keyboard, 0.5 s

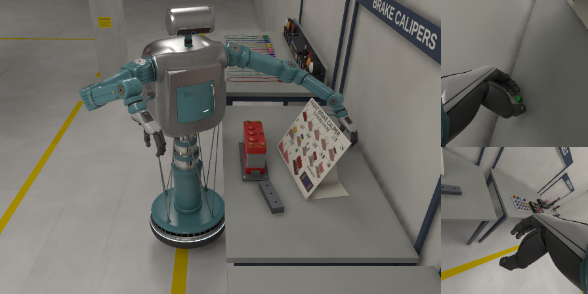R -223 756 1200, 0 100 0, 65 0 -76, 59, tips 15 10 125, 24 84 125, 6 84 125. L 644 1058 1747, 0 100 0, -70 0 71, 30, tips 15 -24 124, 23 -69 125, 7 -69 125. Base. Camera 1074, 1 53 85, 100 -1 0

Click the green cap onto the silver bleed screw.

R> x1 L> f1 x15 thumb 0 -8 0 index 0 9 0 middle 0 9 0
